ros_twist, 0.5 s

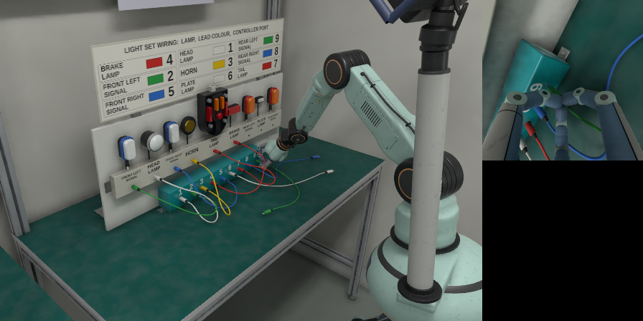R 623 -234 35, 65 -9 -76, -76 3 -65, 2, tips 0 -9 130, 8 2 133, -10 3 133. Base. Camera -205 989 774, 54 -71 -44, -79 -62 2

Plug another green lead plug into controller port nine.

twist: {linear: {x: 0.025, y: -0.002, z: 0.000}, angular: {x: 0.00, y: 0.00, z: 0.00}}
gripper: {position: 0.000}
thumb: {thumb_x: 0.000, thumb_y: 0.002, thumb_z: 0.000}
index: {index_x: -0.003, index_y: -0.001, index_z: -0.001}
middle: {middle_x: 0.003, middle_y: -0.002, middle_z: -0.001}
cmd_vel: {linear: {x: 0.000, y: 0.000}, angular: {z: 0.000}}
